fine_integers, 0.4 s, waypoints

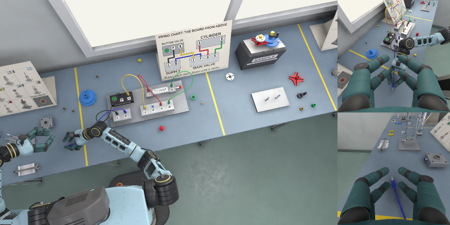R 406 233 62, -8 89 -45, 100 8 -1, 18, tips 19 -17 131, 19 17 131, -19 17 131, -19 -17 131. L 405 226 287, 36 -72 -60, -90 -44 -2, 17, tips 19 17 131, 19 -17 131, -19 -17 131, -19 17 131. Base. Camera 113 -252 1302, 27 -6 -96, -22 -98 0
40602,23281,6156,-14744,-15879,-8969,1785,1857,-1714,13104,1857,1692,13130,-1857,1714,13123,-1857,-1665,13132,40503,22608,28704,20737,-13165,10624,1738,1858,1680,13124,1857,-1677,13127,-1857,-1744,13101,-1857,1698,13110,0,0,0

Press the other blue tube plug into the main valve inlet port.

40567,23709,4777,-14819,-15872,-9040,1751,1857,-1662,13089,1857,1701,13127,-1857,1780,13128,-1857,-1752,13134,40287,23509,29045,20778,-12871,10669,1801,1858,1697,13129,1857,-1737,13154,-1857,-1751,13113,-1857,1669,13160,-2,-80,2
